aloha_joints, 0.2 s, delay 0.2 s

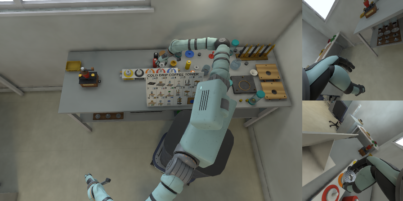R joints 21 84 -37 98 117 -45 -25, 427 -406 206, 0 0 -100, 75 66 0, 34, tips 13 16 104, 18 62 105, 4 63 105. L joints 14 80 -38 89 85 -31 12, 435 492 141, 0 0 -100, -99 13 0, 51, tips 13 -8 105, 18 -71 106, 4 -71 105. Torso joints 350. Base. Camera 104 343 1419, 20 -35 -92, -88 -47 -1
[0.251, 1.398, -0.665, 1.550, 1.490, -0.548, 0.208, 0.63, 0.013, -0.008, 0.105, 0.018, -0.071, 0.106, 0.004, -0.071, 0.105, 0.363, 1.474, -0.653, 1.707, 2.041, -0.791, -0.440, 0.42, 0.013, 0.016, 0.104, 0.018, 0.062, 0.105, 0.004, 0.063, 0.105, 0.350, 0.000, 0.000, 0.000]

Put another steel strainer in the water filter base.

[0.252, 1.397, -0.666, 1.550, 1.490, -0.549, 0.209, 0.63, 0.013, -0.008, 0.105, 0.018, -0.072, 0.106, 0.004, -0.071, 0.105, 0.370, 1.388, -0.658, 1.555, 2.051, -0.805, -0.505, 0.24, 0.013, 0.027, 0.102, 0.018, 0.056, 0.104, 0.004, 0.060, 0.104, 0.350, 0.000, 0.000, 0.000]
